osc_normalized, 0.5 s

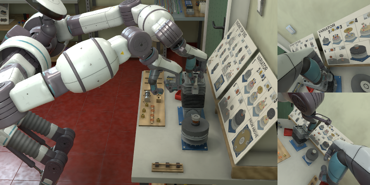R 719 -444 286, 0 0 -100, 94 34 0, 8, tips 24 38 133, 26 79 135, 8 54 93. L 850 -211 227, 6 1 -100, -86 -50 -5, 0, tips 21 -43 153, 25 -70 155, 9 -56 87. Base. Camera 686 -1513 896, -5 87 -49, 100 5 -1

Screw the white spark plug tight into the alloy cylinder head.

[0.000, 0.000, 0.000, 0.000, 0.000, 0.000, 0.86, 0.000, 0.000, 0.000, 0.000, 0.000, 0.000, 0.000, 0.000, 0.000, 0.000, 0.000, 0.000, 0.000, 0.000, 0.000, 1.00, -0.026, -0.026, 0.003, 0.029, 0.021, -0.002, 0.000, 0.000, 0.000, 0.000, 0.000, 0.000]
